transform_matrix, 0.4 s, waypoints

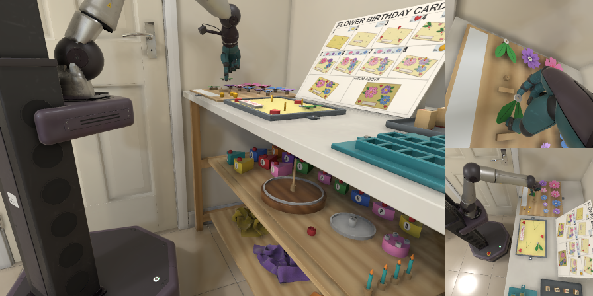R 587 -142 850, -5 -3 -100, 88 47 -5, 27, tips 15 18 125, 15 76 125, 7 44 71, -10 40 63, -22 40 57. Base. Camera -352 -697 901, 81 50 -31, 52 -85 0
matrix: -0.475 0.879 -0.047 0.587 0.880 0.474 -0.028 -0.142 -0.002 -0.055 -0.998 0.850; gripper: 0.027; thumb: 0.015 0.018 0.125; index: 0.015 0.076 0.125; middle: 0.007 0.044 0.071; ring: -0.010 0.040 0.063; little: -0.022 0.040 0.057
base: 0.000 0.000 0.000

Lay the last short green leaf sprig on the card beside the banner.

matrix: 0.072 0.996 -0.049 0.528 0.997 -0.072 -0.001 -0.209 -0.005 -0.049 -0.999 0.850; gripper: 0.012; thumb: 0.015 0.022 0.124; index: 0.015 0.073 0.125; middle: 0.006 0.044 0.071; little: -0.021 0.040 0.057
